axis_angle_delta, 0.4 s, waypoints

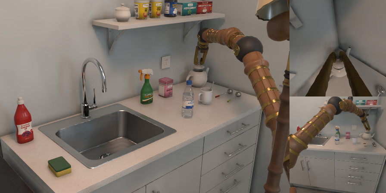R 1334 261 355, 71 0 -70, 0 -100 0, 18. Camera -914 541 924, 93 4 -35, 5 -100 1

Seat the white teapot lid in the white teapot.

position: -0.2 0.2 -1.6; rotation: 0.23 0.62 -0.75 0.1; gripper: 0.0
